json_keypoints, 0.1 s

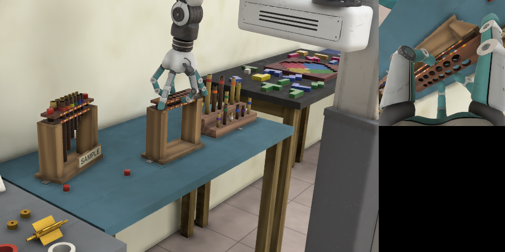R 509 99 790, 12 3 -99, 97 21 12, 53, tips 0 -34 136, 102 -33 138, 20 28 136, -21 28 136, -103 -34 138. Base. Camera -609 1001 1223, 71 -61 -34, -64 -77 5
{"arm": {"points": [494.6, 95.9, 908.7, 473.5, 91.4, 785.2, 544.0, 106.6, 793.9], "thumb": [0.0, -33.9, 136.5], "index": [102.1, -33.3, 138.0], "middle": [20.2, 27.6, 135.6], "ring": [-20.9, 27.9, 136.0], "little": [-102.8, -33.7, 137.7]}, "base": [0.0, 0.0, 0.000]}

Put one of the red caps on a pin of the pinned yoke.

{"arm": {"points": [494.9, 95.8, 909.3, 472.0, 91.0, 785.5, 546.0, 107.0, 794.8], "thumb": [0.0, -35.6, 137.9], "index": [109.3, -35.4, 132.4], "middle": [21.5, 29.0, 137.4], "ring": [-21.7, 29.3, 137.9], "little": [-109.8, -35.7, 132.7]}, "base": [0.0, -0.2, 0.000]}
